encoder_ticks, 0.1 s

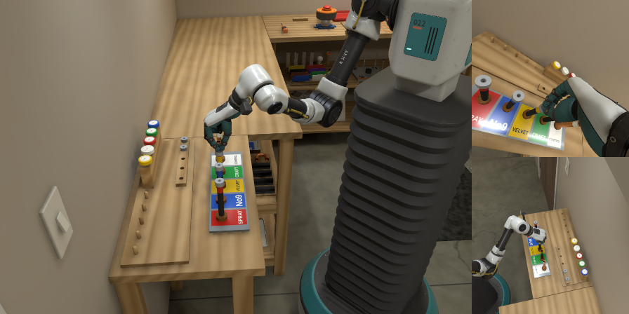R joints 19 8 104 -20 -97 43, 479 -350 161, 0 0 -100, 63 -77 0, 0, tips 15 40 125, 24 51 125, 7 53 126, -10 40 66, -21 39 59. Torso joints 452. Base. Camera 1108 364 784, -57 -59 -57, -70 71 -3
2262,2140,3231,1820,943,2532,0,15,40,125,24,51,125,7,53,126,-10,40,66,-21,39,59,452,0,0,2048

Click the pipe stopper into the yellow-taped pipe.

2253,2138,3220,1819,961,2539,0,15,46,123,23,48,125,6,51,125,-10,40,64,-21,39,58,452,0,0,2048
